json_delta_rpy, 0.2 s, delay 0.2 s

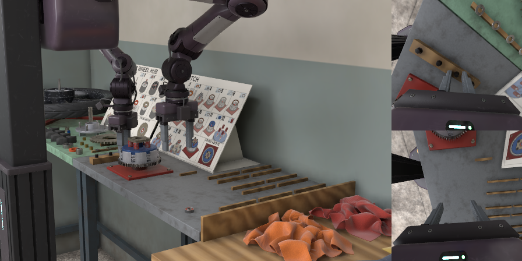R 288 -125 131, 0 0 -100, 100 0 0, 66. L 312 265 35, 0 0 -100, 86 51 0, 24. Base. Camera -521 -1466 508, 53 82 -21, 84 -54 0

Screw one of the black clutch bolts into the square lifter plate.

{"left": {"grip": 0.00}}
